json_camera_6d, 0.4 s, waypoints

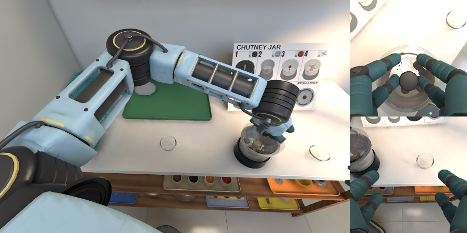R 464 143 355, 4 -14 99, 100 3 -3, 78, tips 18 -47 131, 19 47 131, -19 47 131, -19 -47 131. L 302 35 487, 48 29 83, 59 60 -55, 20, tips 19 18 131, 19 -18 131, -19 -19 131, -19 19 131. Base. Head 32 48. Camera 545, 0 -67 -74
{"right": {"position": [0.464, 0.143, 0.355], "rotation": [0.028, -0.989, -0.146, 0.999, 0.033, -0.033], "gripper": 0.078, "thumb": [0.018, -0.047, 0.131], "index": [0.019, 0.047, 0.131], "middle": [-0.019, 0.047, 0.131], "ring": [-0.019, -0.047, 0.131]}, "left": {"position": [0.302, 0.035, 0.487], "rotation": [0.651, -0.749, -0.119, 0.587, 0.597, -0.546], "gripper": 0.020, "thumb": [0.019, 0.018, 0.131], "index": [0.019, -0.018, 0.131], "middle": [-0.019, -0.019, 0.131], "ring": [-0.019, 0.019, 0.131]}, "base": [0.000, 0.000, 0.000], "head": [0.566, 0.838]}

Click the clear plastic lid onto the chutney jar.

{"right": {"position": [0.464, 0.143, 0.355], "rotation": [0.027, -0.989, -0.146, 0.999, 0.033, -0.033], "gripper": 0.078, "thumb": [0.018, -0.048, 0.131], "index": [0.019, 0.047, 0.131], "middle": [-0.019, 0.047, 0.131], "ring": [-0.019, -0.047, 0.131]}, "left": {"position": [0.301, 0.045, 0.502], "rotation": [0.651, -0.750, -0.119, 0.588, 0.597, -0.546], "gripper": 0.020, "thumb": [0.019, 0.018, 0.131], "index": [0.019, -0.018, 0.131], "middle": [-0.019, -0.007, 0.127], "ring": [-0.019, 0.007, 0.127]}, "base": [0.000, 0.000, 0.000], "head": [0.563, 0.836]}
